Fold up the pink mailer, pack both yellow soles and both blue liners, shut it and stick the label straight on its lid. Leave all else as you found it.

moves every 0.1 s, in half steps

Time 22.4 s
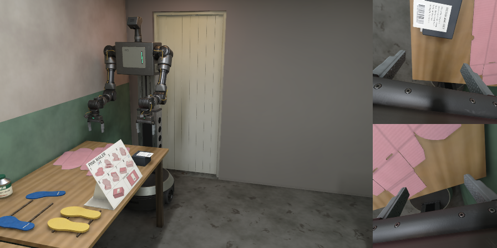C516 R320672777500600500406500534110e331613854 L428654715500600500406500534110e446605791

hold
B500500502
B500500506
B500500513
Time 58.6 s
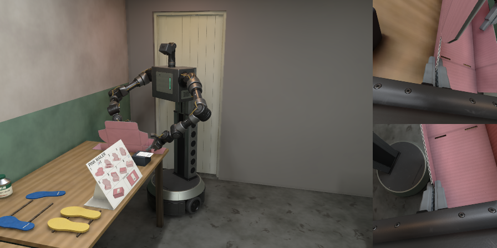C516 R393692781556582492484501401002e346611843 L425695738425559529516473595002e526614711

R504506502502502499500
L499500506
L499500506502502499500
hold
L500500504502502499528
hold
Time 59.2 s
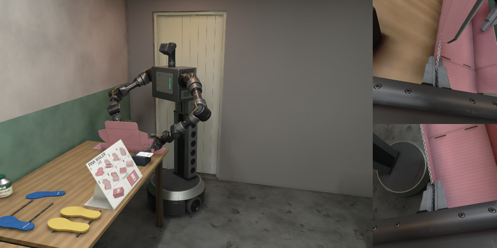C516 R393693781556582492484501401002e346611843 L425695738425559529515473595002e526614711

hold
hold
hold
hold
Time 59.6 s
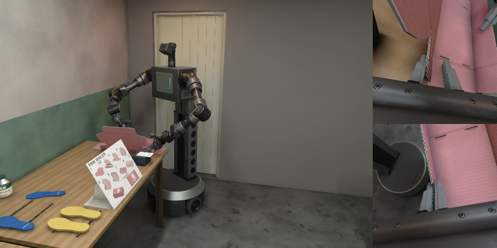C516 R393693781556582492483501401002e346611843 L425695739425559530516472595030e526614711

L503500508494500499540
L508500521485500498540
R501504502 L513502532475500497540
L515502535470500498531
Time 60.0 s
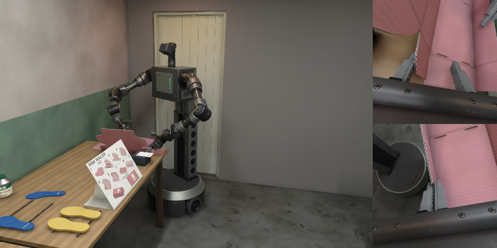C516 R393693781556582492483501401002e346611843 L426695742426562524516481597071e527614711

L514502536470500498500
L513502539473502498500
L511506547480502498500e496520509
L508510554490500499500
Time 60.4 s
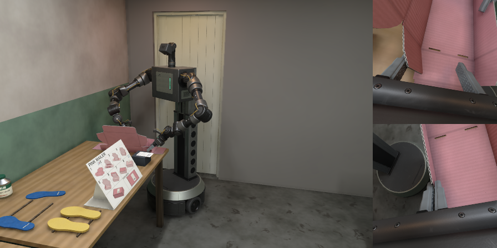C516 R393693781556582492484501401002e346611843 L429695750427567513516498599089e528617713

L497512554
L482512550500500500500
L460510537
L444508524
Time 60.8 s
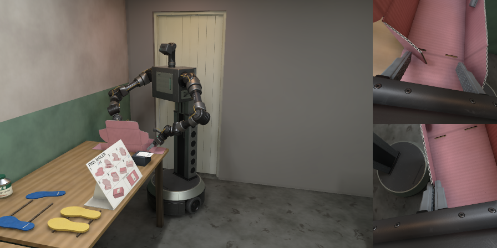C516 R393693781556582492484501401002e346611843 L426698759427567512515500599089e524623716

L435504510
L438502499
L442502494
L444500490e448498497
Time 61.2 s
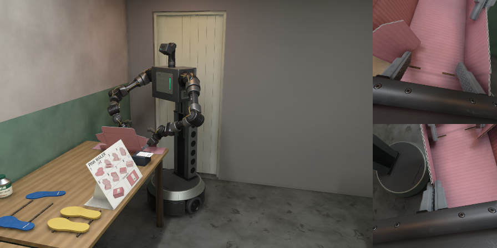C516 R393693781556582491483501401002e345611843 L415698760427567512515500599089e514626717

L457500492
L478500495
L513498499
L554496503
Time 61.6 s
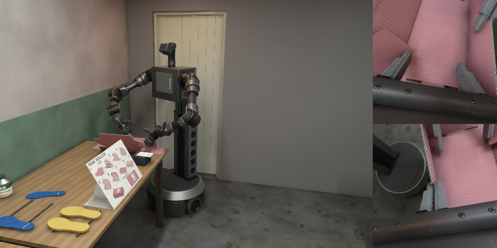C516 R393693781556582491483501402002e346611843 L409698759427567512516499599089e509625716

L588494508500500500460
L602492516500500500460
L607490520500500500460
L606492525500500500460e588484508
